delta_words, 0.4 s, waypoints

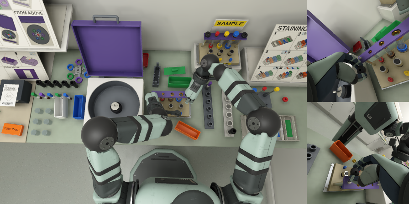R 173 879 244, -1 100 0, -53 -1 -85, 20, tips 13 23 104, 20 55 105, 6 56 104, -8 36 47. L 2 892 223, -1 100 0, 26 1 -97, 19, tips 14 -23 104, 20 -55 105, 5 -55 105, -9 -36 47. Base. Camera 1036, 0 97 25, 100 0 0

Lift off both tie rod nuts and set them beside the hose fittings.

R left 1 down 14 near 17 cw 34 close 15t502513496i499493498m500495498r500500500 L left 3 down 78 near 28 cw 27 tipright 1 close 15t501486496i498510497m500506498r500500500 B500500500
